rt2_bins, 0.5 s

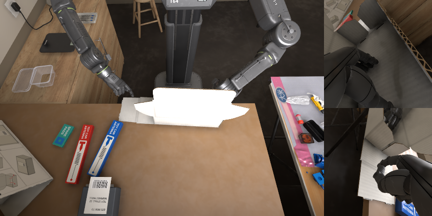R 431 -312 880, 16 -3 -99, 44 90 4, 0, tips 27 66 80, 24 93 101, 4 33 54, -8 32 49, -19 32 45. L 507 22 844, 1 -1 -100, -12 99 -1, 81, tips 13 10 103, 18 -88 105, 3 -90 105, -11 -90 102, -24 -88 86. Base. Camera 857 -87 1560, -45 -4 -89, -2 100 -3

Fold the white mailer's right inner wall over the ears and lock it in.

0 128 128 128 128 128 128 255 128 128 128 128 128 128 128 128 128 128 128 128 128 128 128 128 128 128 128 128 128 29 128 128 128 128 128 128 128 128 128 128 128 128 128 128 128 128 128 128
